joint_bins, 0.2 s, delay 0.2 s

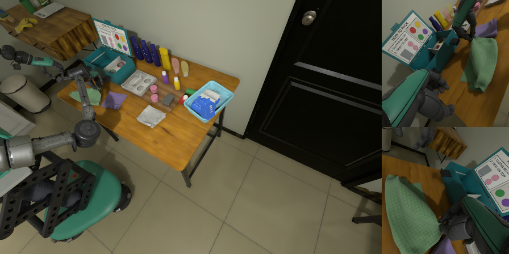R joints 65 21 -57 89 49 -66 8, 583 25 785, 0 0 -100, 71 71 0, 0, tips 15 39 125, 22 51 126, 3 47 125, -13 47 122, -28 49 109. L joints -26 121 18 112 104 -23 0, 527 266 830, 0 1 -100, -83 56 0, 34, tips 15 -22 125, 21 -71 126, 4 -71 126, -13 -72 122, -27 -74 109. Torso joints 171. Base. Camera 229 -888 1528, 42 30 -86, 48 -87 -7

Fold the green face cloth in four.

128 128 128 128 128 128 128 0 128 128 128 128 128 128 128 128 128 128 128 128 128 128 128 107 136 147 119 140 127 109 97 128 128 128 128 128 128 128 128 128 128 128 128 128 128 128 128 128 128 128
